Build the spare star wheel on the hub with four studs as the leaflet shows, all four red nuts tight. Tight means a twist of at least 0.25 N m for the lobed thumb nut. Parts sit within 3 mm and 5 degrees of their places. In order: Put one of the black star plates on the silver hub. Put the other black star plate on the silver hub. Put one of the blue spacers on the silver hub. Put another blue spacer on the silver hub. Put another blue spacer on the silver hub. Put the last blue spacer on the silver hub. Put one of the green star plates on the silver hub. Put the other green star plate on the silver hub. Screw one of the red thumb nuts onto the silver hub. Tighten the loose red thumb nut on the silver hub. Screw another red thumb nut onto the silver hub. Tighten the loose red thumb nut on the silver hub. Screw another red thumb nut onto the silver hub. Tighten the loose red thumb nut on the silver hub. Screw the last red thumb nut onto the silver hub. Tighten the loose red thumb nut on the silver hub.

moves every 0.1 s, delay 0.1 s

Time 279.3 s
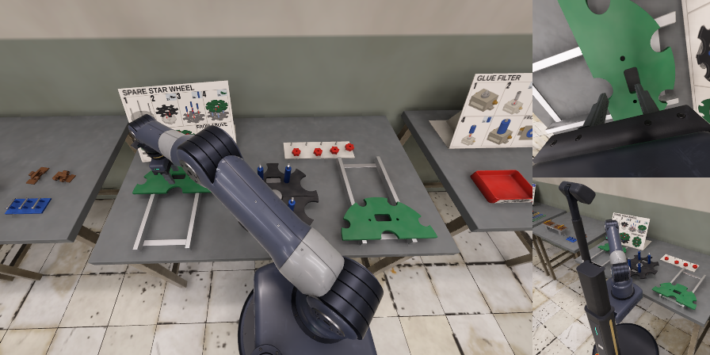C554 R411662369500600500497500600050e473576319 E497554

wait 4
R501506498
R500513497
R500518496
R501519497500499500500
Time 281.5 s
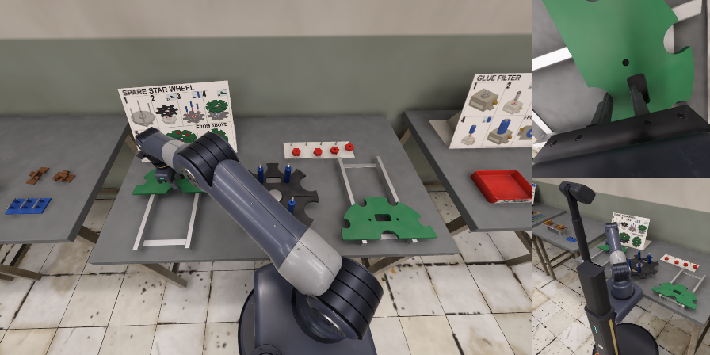C554 R411673368501600500496500600032e471581320 E497554

R502477499
R505463500
R511454500
R519450499
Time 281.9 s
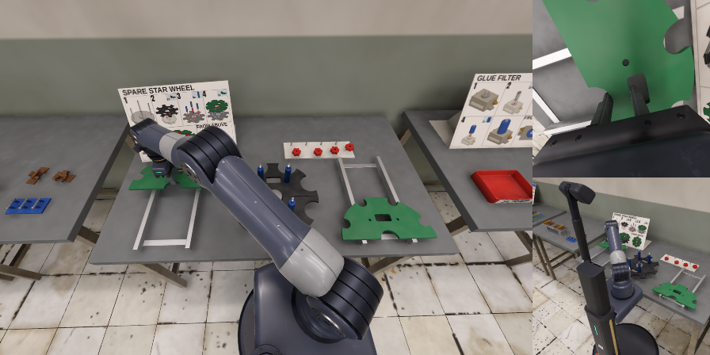C554 R412662368501600499496501600032e473576319 E497554

R527454498
R535459499
R543465499
R547473499
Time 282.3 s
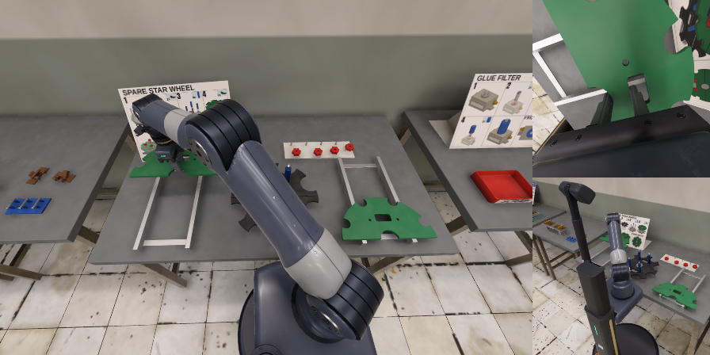C554 R427642368500600500496500600033e486555314 E497554

R550478499
R551484499500500500500
R553488498
R554491498
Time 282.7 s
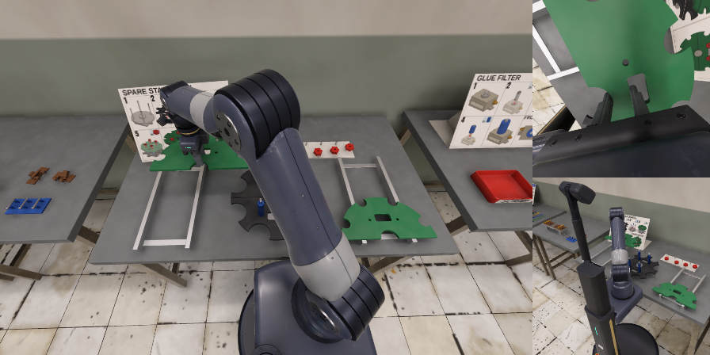C554 R447635368500600499496501600033e497545311 E497554

R555493498
R554495499
R554495499
R553495499
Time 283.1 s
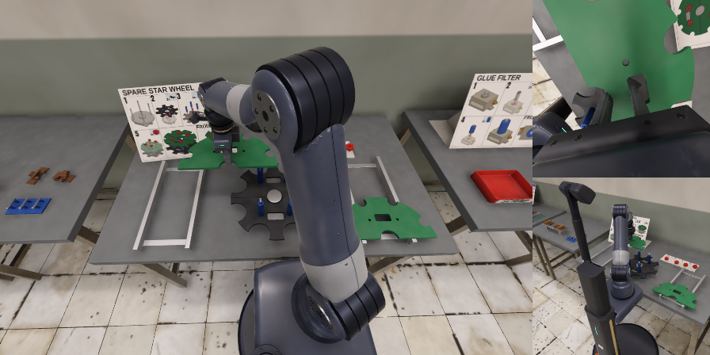C554 R470633368500600499496501600033e510536306 E497554

R554495499
R555496499
R551498499
R544502498
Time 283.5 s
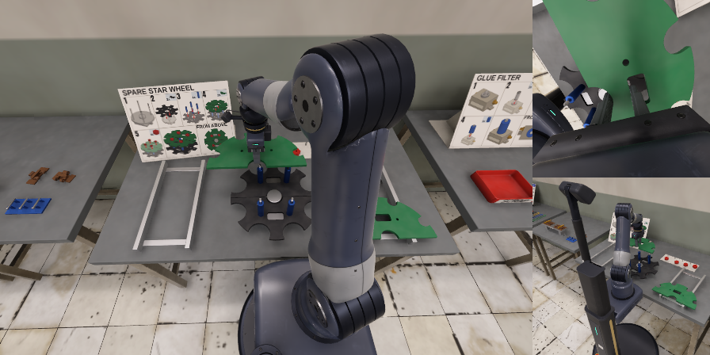C554 R494632368500600499496501600033e521531302 E497554

R534504498
R520504500
R508504500
hold
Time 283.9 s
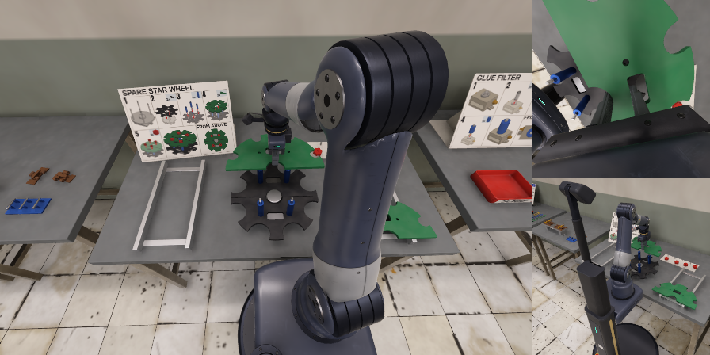C554 R506635368500600499496501600033e526530301 E497554

hold
hold
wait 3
R500502491
R500505484501501500500
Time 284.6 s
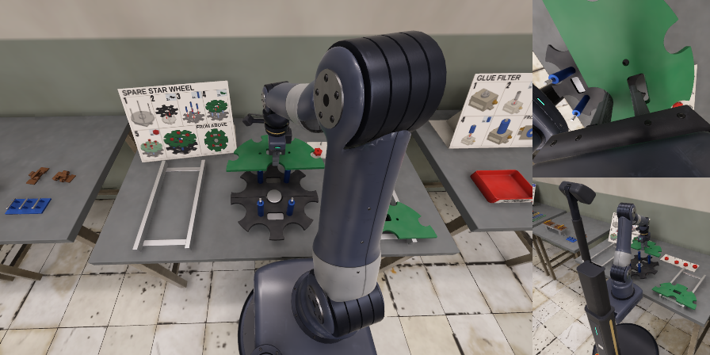C554 R506636367500600499496501600033e526529300 E497554

R501506485
R501507489500501501500
R500508494
R500508498
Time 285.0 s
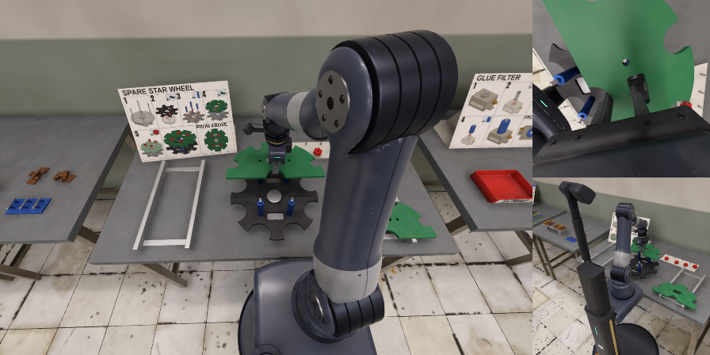C554 R506639362500600500497500600033e526529299 E497554

R501508499
R501508499
R501508499
R500507500
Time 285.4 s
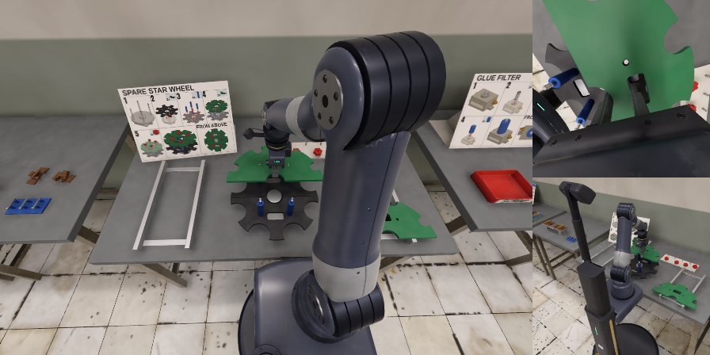C554 R506644362500600500497500600033e526530301 E497554

hold
R501501499500500500500
hold
hold
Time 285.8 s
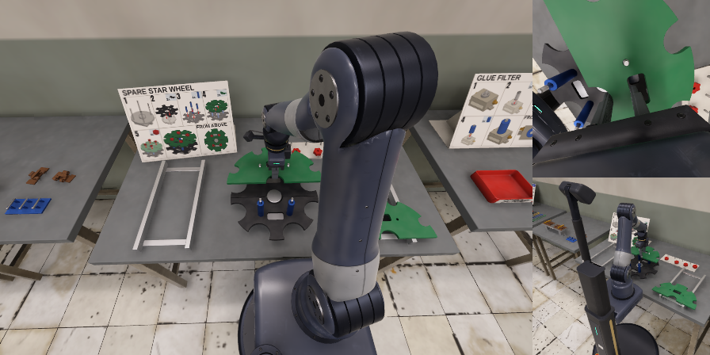C554 R506645362500600500497500600033e525530302 E497554

hold
hold
R501501499
R501503499
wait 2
